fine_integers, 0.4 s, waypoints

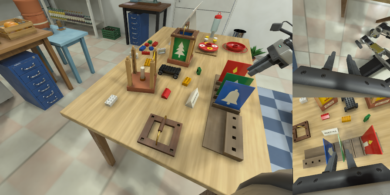R 392 -580 968, 34 37 -87, 69 -73 -4, 26. L 369 351 1002, 0 0 -100, -78 -63 0, 36. Base. Head -20 45. Camera 116 -28 1263, 67 -24 -71, -34 -94 0
39226,-57973,96825,-26382,-10306,-6827,2635,36947,35094,100227,28337,-13506,98,3565,0,0,0,-3495,7842

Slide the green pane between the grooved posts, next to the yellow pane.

41249,-55733,91422,-26260,-10462,-6808,2635,36950,35091,100229,28338,-13509,96,3564,7,-1,0,-3488,7843
